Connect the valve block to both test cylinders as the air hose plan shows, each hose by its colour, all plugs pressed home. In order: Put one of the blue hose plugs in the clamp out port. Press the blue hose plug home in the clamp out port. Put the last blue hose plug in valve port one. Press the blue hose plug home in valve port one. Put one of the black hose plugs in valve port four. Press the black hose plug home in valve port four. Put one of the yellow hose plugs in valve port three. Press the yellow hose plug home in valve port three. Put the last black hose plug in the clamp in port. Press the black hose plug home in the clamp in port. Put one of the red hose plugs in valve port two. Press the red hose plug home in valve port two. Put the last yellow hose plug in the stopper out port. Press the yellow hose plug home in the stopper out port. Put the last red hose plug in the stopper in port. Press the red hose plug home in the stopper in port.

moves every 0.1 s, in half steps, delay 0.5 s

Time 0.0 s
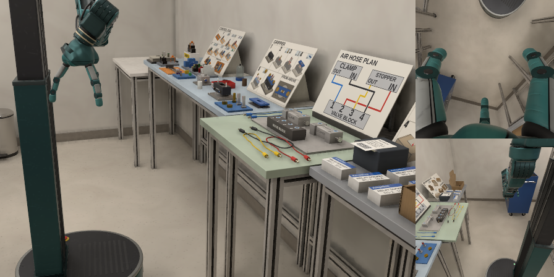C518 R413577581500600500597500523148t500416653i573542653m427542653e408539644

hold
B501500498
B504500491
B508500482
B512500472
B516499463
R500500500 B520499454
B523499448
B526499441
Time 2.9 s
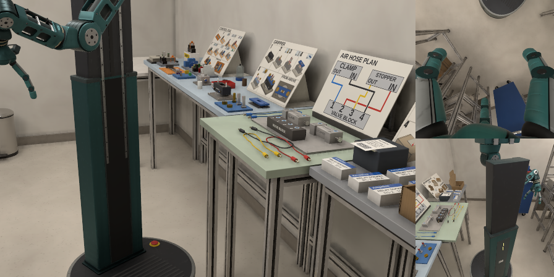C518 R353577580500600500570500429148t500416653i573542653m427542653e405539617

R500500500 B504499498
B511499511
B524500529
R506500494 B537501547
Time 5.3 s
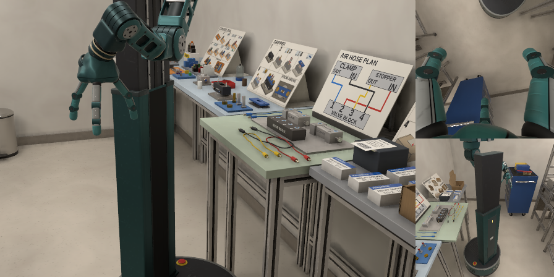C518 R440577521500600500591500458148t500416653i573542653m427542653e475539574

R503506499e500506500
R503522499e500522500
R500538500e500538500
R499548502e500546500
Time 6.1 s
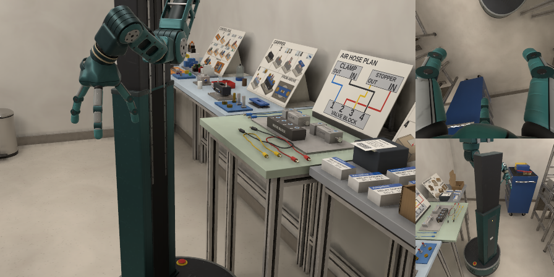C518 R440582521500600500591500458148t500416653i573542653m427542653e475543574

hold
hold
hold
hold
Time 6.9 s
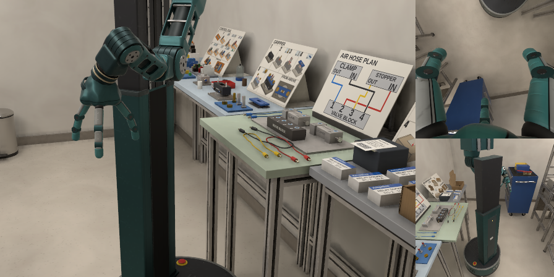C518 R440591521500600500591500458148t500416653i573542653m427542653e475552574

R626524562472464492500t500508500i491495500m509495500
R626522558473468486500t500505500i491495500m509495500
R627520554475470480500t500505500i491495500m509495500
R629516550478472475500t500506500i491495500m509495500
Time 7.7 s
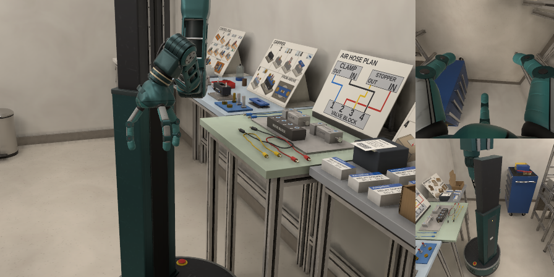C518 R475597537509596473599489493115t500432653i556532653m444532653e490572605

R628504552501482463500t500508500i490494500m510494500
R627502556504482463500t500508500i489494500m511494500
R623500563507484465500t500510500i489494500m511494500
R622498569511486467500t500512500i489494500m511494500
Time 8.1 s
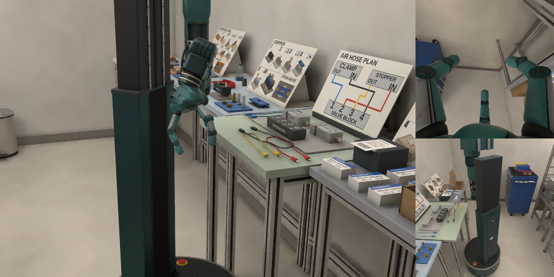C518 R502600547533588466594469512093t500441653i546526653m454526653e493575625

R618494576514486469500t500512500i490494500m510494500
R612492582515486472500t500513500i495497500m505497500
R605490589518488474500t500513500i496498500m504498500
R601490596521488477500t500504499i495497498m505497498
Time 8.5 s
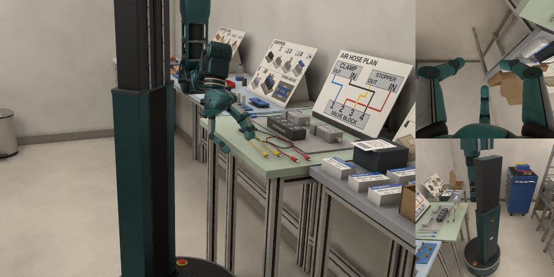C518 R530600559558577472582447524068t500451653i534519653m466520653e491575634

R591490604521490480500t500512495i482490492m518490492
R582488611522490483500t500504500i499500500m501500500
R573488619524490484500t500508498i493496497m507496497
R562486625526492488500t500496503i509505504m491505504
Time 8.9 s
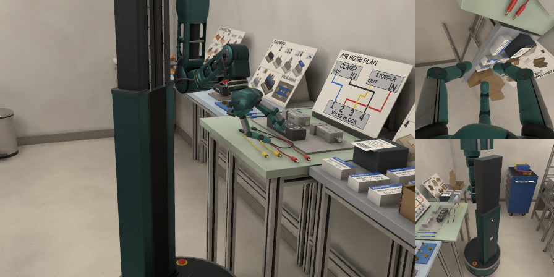C518 R554598576574565485567430525043t500466653i524514653m476514653e487575638

R549486631526494492500t500499501
R540486634525494497500
R526488638526494499500
R515490638525496501500
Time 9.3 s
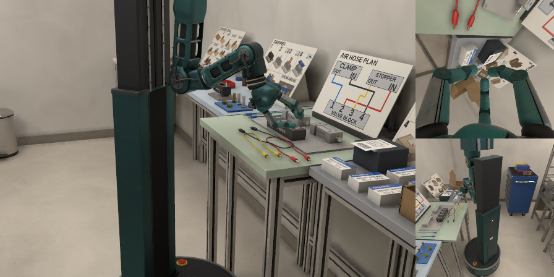C518 R574595603584555501554418517024t500476651i516509650m484509650e483575636

R502492639526498504500
R489492641526498507500
R476496640525500513500
R466500636523500516500
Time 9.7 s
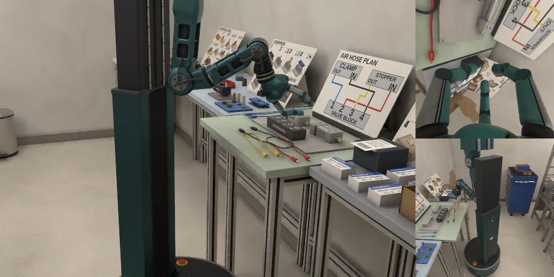C518 R582592627585551512551414505033t500475652i521512653m479512653e482575632

R458506634520502521500
R451512631519502526500
R443520629515502530500
R438526626510504534500
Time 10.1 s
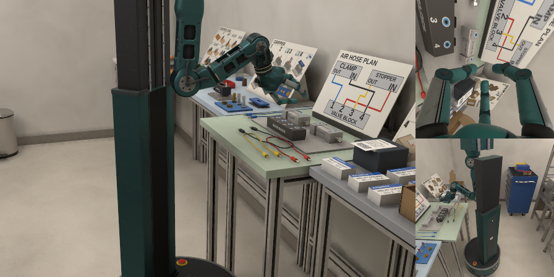C518 R579590660583552522555417489034t500475652i522513653m478513653e485575627

R438534626505504538500
R441542623498504541500
R450552621490506548500
R462560617484506553500
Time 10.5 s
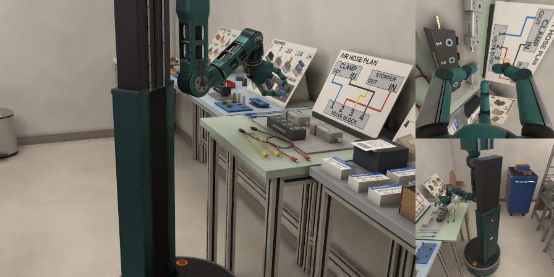C518 R570592684575560527566428479034t500475652i522513653m478513653e491575629

R479562597482508557500
R490560574481508554500
R498554550483510551500
R497548531485512545500
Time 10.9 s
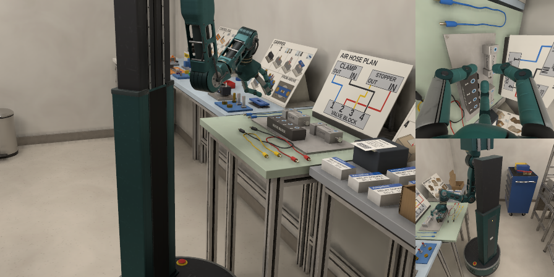C518 R557600710558578525581448475034t500475652i522513653m478513653e501574641

R496542514489514538500
R495532504492512528500
R496518500495508516500
R498506499499504506500
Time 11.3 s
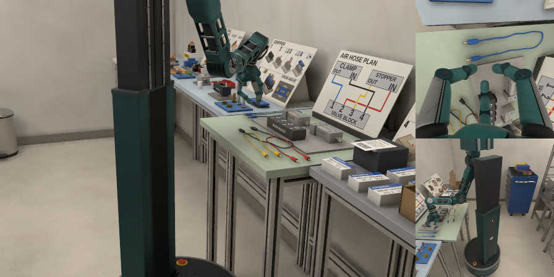C518 R551614728525596510594478475034t500475652i522513653m478513653e514566662

R498502499
hold
hold
R496504500
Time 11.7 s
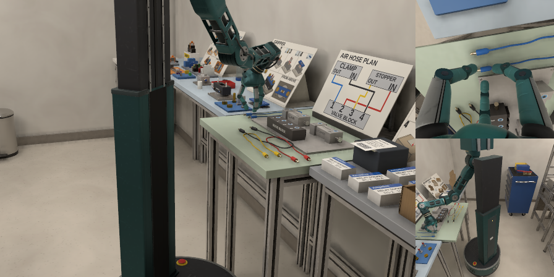C518 R549622731502600500595499467034t500475652i522513653m478513653e525557672

R494510499
R494516499
R497520498
R498522499
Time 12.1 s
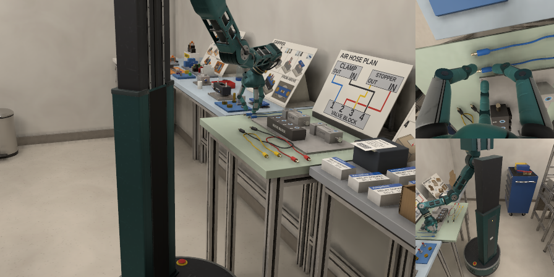C518 R549623730500600500594500466034t500475652i522513653m478513653e525556673

R500520500
R502514501
R502508501
R500504500
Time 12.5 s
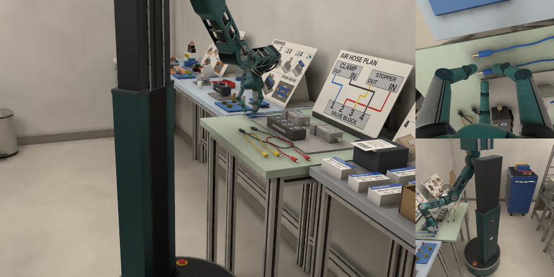C518 R548626730500600500594500467034t500475652i522513653m478513653e525557672

hold
hold
R500500500
Rt500502500i497498500m503499500
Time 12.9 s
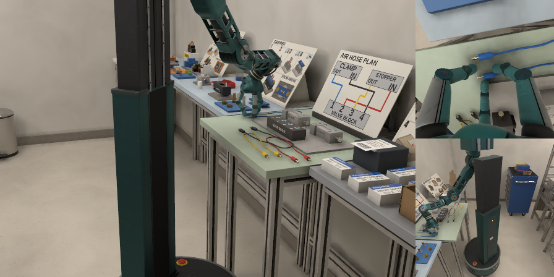C518 R548629730500600500594500467034t500475652i522513653m478513653e526556673

Rt500508500i495497500m504497500
Rt500510500
Rt500505500i495497500m505497500
Rt500504500i495497500m505497500
Rm505497500
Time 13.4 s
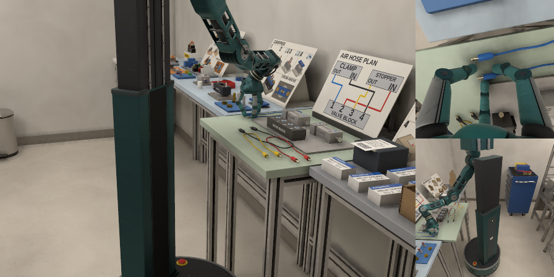C518 R548629730500600500594500467033t500475652i522512653m479512653e525556673

Rt500506497i493496496m507496496
Rt500511495i486492492m513492492
Rt500500501i499499500m501499500
Rt500498501i499499500m502499500
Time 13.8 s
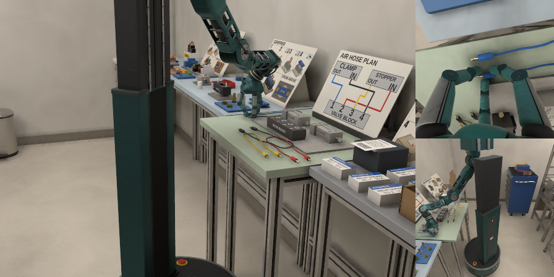C518 R548629730500600500594500467019t500483652i516509653m484509653e525556673

Rt500500499i495497497m507496497
R500500500t500502498i495497497m506497497
R500500500499502502500t500503499m506496497
R502500501501514503500t500502500i495497498m505497498
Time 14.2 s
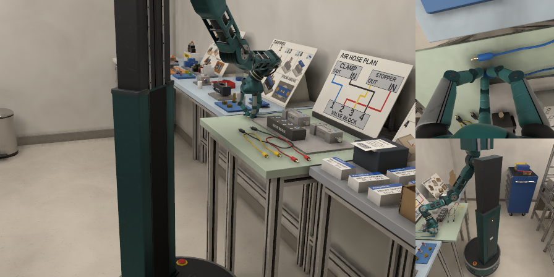C518 R548629730500600500594500467007t500490650i511506651m488507651e525556673

R502502504503526507500m506497498
R503500502506532513500
R504500500511532521500i496498498m505497498
R507502500518532525500t500499500i497498498m504498498
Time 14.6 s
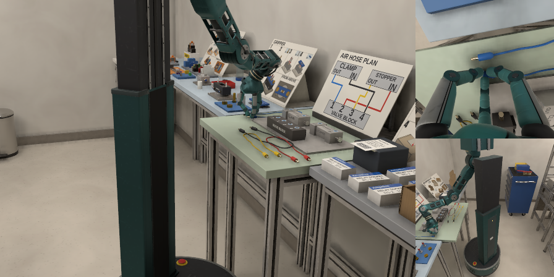C518 R548629730500600500594500466008t500489650i511506651m488507651e526556673

R509502501521532527500i498499499m503498499
R508500498525532529500t500498501i499499499m502499499
R508500495528532531500t500496502i502501501m498501501
R507502492531530530500i503502501
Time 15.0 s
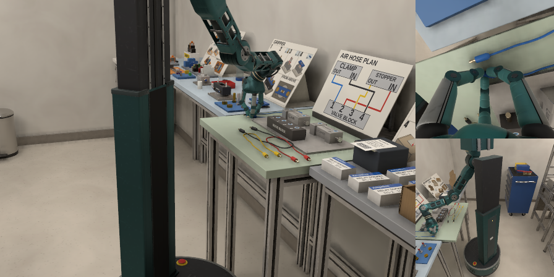C518 R548629731491599505585510448007t500490650i511506652m488507652e527557670

R506502494524524522500m498501501
R504502498513514510500
R500502500i502501501
hold
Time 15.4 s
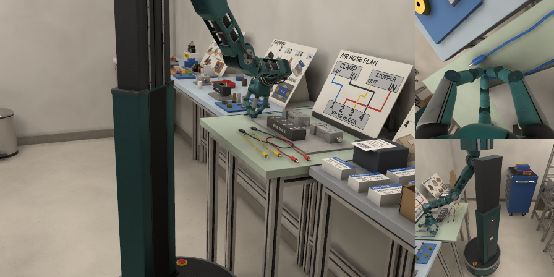C518 R549628732474593526566536434009t500488651i511506651m488507652e529560663

R500500500500500500500
R501502498509508508500i501501501
R500504496525520517500
R501504494531524519500
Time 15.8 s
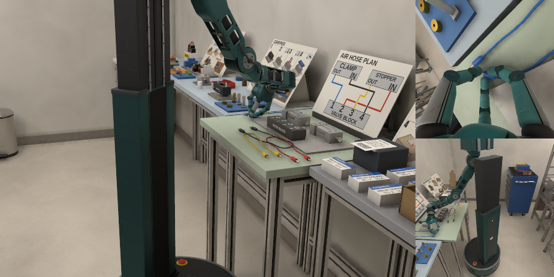C518 R550628731469587539554550432013t500485652i513507652m487508652e530561659

R501504494526522516500
R500502496515514509500i499500500
hold
hold
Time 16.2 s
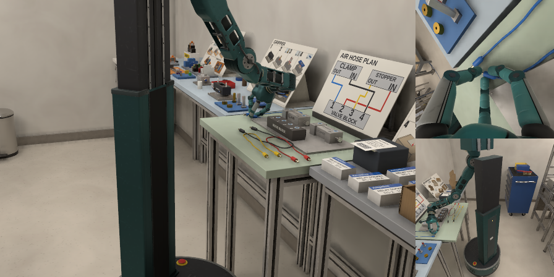C518 R550628731467581548546558433014t500485652i514508653m487508653e530562657

Ri499499500m501499500
Rt500501500i498499499
R500502500500498500500t500505500i494496499
R499502502502494501500
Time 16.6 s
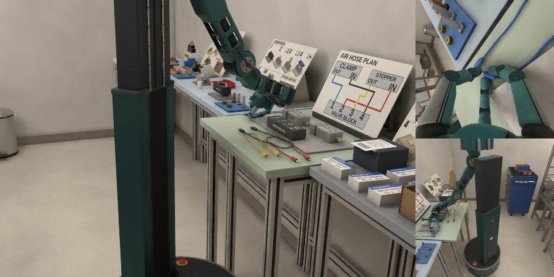C518 R550628731467572561535569437015t500485652i514508653m486508653e529564654

R499502502500492500500t500505500
R500502500500490500500t500505500i493496499
Rt500505500i493496499m501499499
Rt500504500i493496499
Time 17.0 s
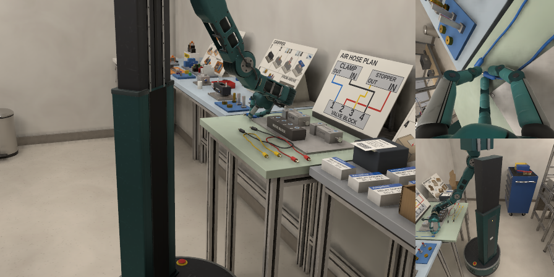C518 R550628731467572561535569437014t500486652i514508653m486508653e529564654

Rt500503498i492495495m508495496
R497500501t500504497i491495494m511494495
Rt500505497i490494494m512493495
R499498502
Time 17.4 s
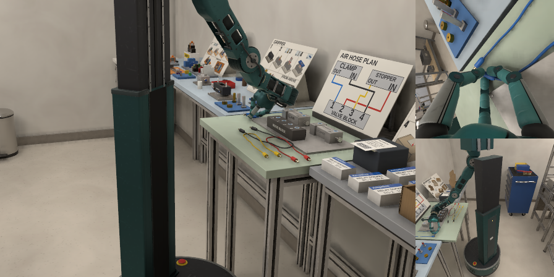C518 R551628731463572559538570439008t500492653i511506654m485508654e533560656

hold
hold
Rt500504498i489494494
Rt500505498i488493494m510494495
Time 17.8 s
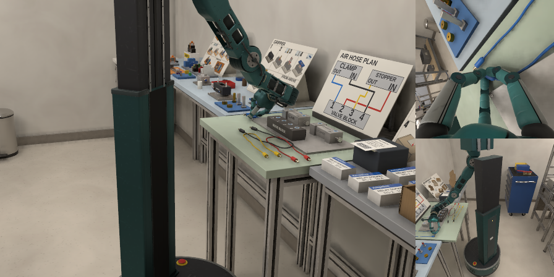C518 R550628731463572559538570439004t500495651i509505654m486508653e534560657

Rt500506497i487493492m511493494
Rt500507496i486492491m512493493
Rt500507496i485491491m513492493
R500498500t500508496i484491490m515492492
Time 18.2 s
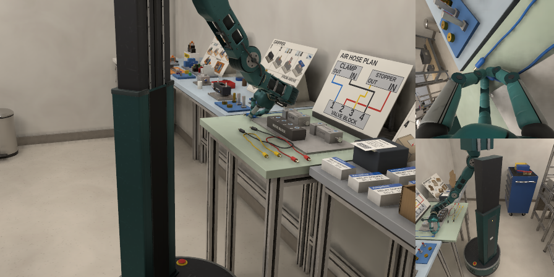C518 R550628731463572559539569439002t500496651i509505654m488507653e534560657

Rt500508495i483490489m516491491
Rt500509495i482490489m516491490
Rt500510494i481489487m517490489
Rt500510494i480488487m518490489
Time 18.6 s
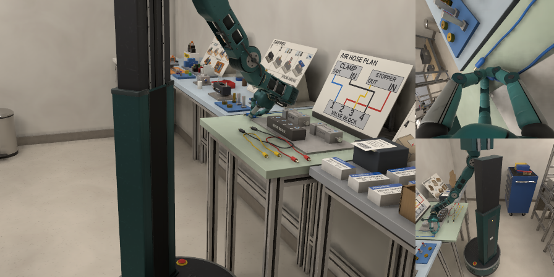C518 R550628731463572559538569439001t500497651i509505653m488507653e534560657

Rt500511493i479488485m519489487
Rt500512493i478487485m520488487
R501498498t500512493i477487484m521488486
R501496498t500513492i476486483m522487485
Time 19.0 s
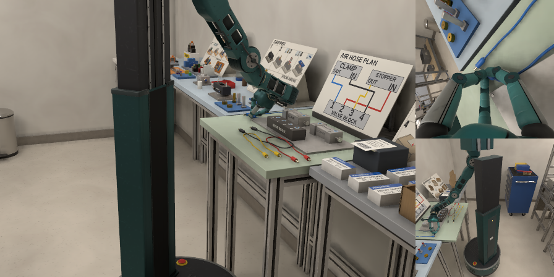C518 R550628731463572559539569439000t500498651i509505653m489506653e533560657

R500494500i475486482m523487484
R500488500t500514491i474485481m524486483
R500480500t500515490i473484480m525486482
R500470500i472484479m526485481
R500472500493496496500t500516489i471483477m526485480
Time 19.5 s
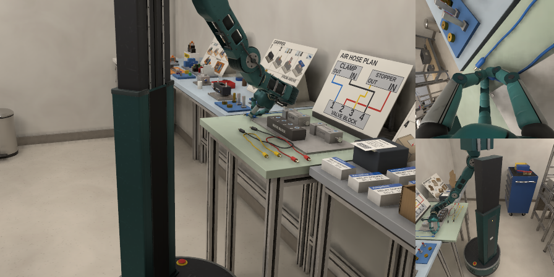C518 R550627731463572559538569439000t500498650i509505654m489506653e533561656

R502482501484490488500m527484479
R512484500476484478500t500517488i470482475m528484478
R527476498467482470500i469482474m529483477
R542466493460484466500t500518487i468481473m530483476
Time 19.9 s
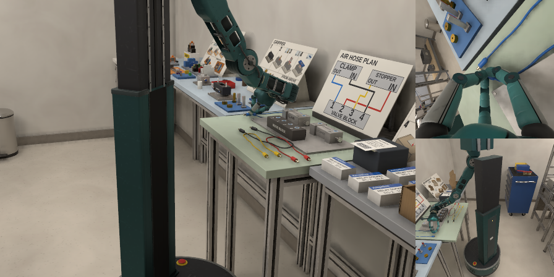C518 R550623731463572559539569439000t500499650i509505654m489506653e530563654

R551462489459486463500i467481472m530482475
R554460488460486462500t500519486i466481471m531482474
R551462489460486462500i466480470m532482473
R547468491460486462500t500520485i465480469m533481472
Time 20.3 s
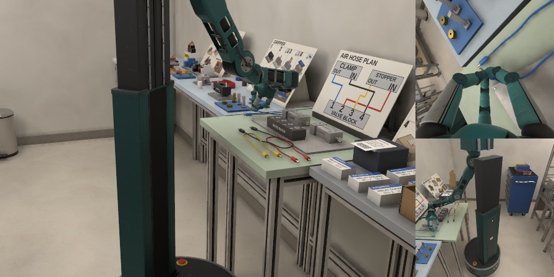C518 R552620730468583546551556435000t500499650i509505654m489506653e528564655

R541476494462484463500i464479467m533481470
R536484498463484461500t500521484i463479466m534480469
R533492499465484458500t500521483i463478465m535480468
R532500501466484456500t500522483i462478464
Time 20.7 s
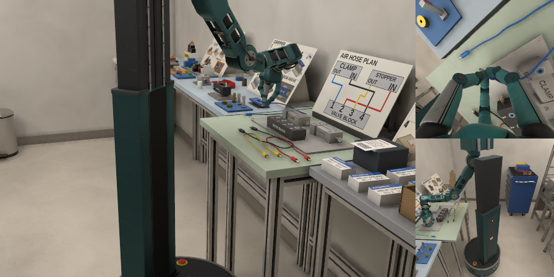C518 R563613727489598516568519430000t500500649i509505654m489506653e531560662

R533506499469484455500t500522482i461478462m536479466
R534512497469484455500t500523482i461477461m537479465
R533518496469486455500t500523481i460477460m538478464
R525516497471488459500
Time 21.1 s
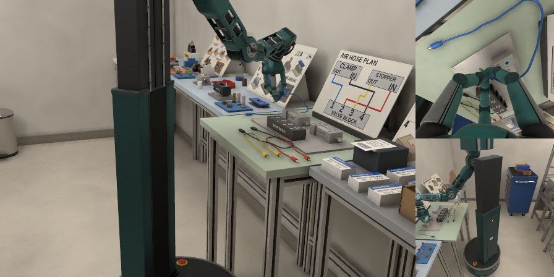C518 R574608725521597487576475440000t500501649i509505654m489506653e531553673

R515514498477492465500t500523481
R505512499483494473500
R501508498490494482500
R500504500495496490500
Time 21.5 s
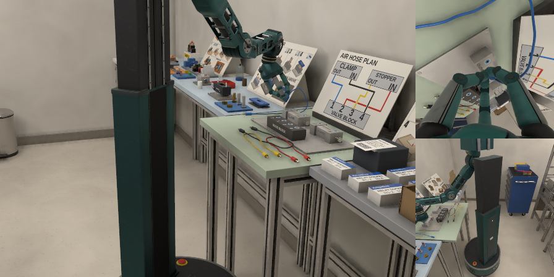C518 R581610725548583472570444455000t500501649i509505654m489506653e528551678

hold
hold
hold
hold
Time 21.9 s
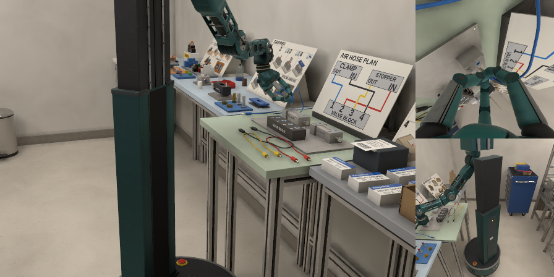C518 R584612724567564464557423469000t500501648i509505654m489506653e524550683

hold
R499504497506500494500
R499508497512500488500
R498510496516500486500
R499508497516500486500
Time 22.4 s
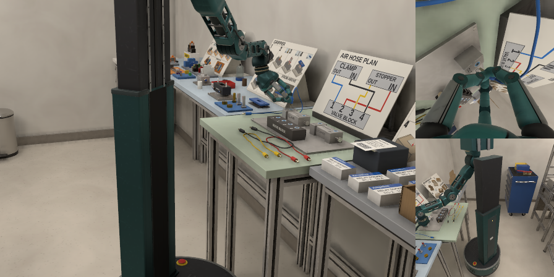C518 R585612724570562464554421471000t500501648i509505654m489506653e522550683

R499508497511500490500
R500506500
R500508500
R500510500
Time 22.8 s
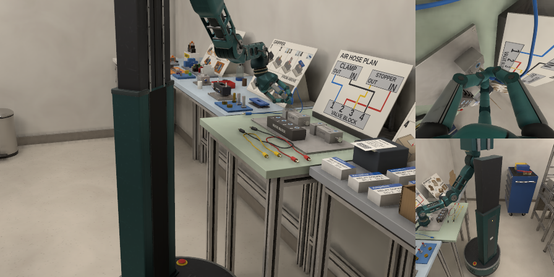C518 R585614724574560468549420465000t500501648i509505654m489506653e520555679

R500510500
R500508500
hold
hold
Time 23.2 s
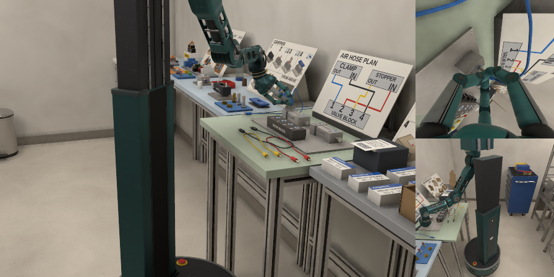C518 R585615724576558470546420462000t500501648i509505654m489506653e518557677

hold
R501502498505500515500
R503502499510500530500
R503502499513500536500
